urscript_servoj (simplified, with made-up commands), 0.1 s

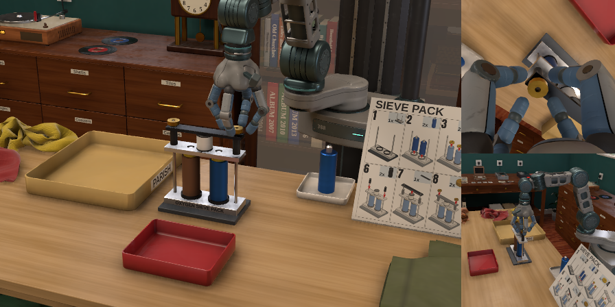R joints 21 -23 15 92 0 73 84, 602 -51 233, 0 0 -100, 12 -99 0, 47, tips 0 -33 157, 32 0 157, 0 33 157, -33 0 157. Torso joints 588. Base. Camera 1859 668 777, -79 -46 -39, -51 86 1
servoj([0.3737, -0.3986, 0.2665, 1.5987, 0.0022, 1.2778, 1.4685])
rq_move(181)
set_thumb([0.000, -0.033, 0.157])
set_index([0.032, 0.000, 0.157])
set_middle([0.000, 0.033, 0.157])
set_ring([-0.033, 0.000, 0.157])
set_torso([0.588])
set_base([0.000, 0.000, 0.0000])

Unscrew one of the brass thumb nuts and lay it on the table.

servoj([0.3167, -0.3175, 0.2542, 1.6159, -0.0005, 1.2730, 1.9358])
set_thumb([0.000, -0.032, 0.157])
set_middle([0.000, 0.033, 0.158])
set_base([0.000, 0.000, -0.0004])
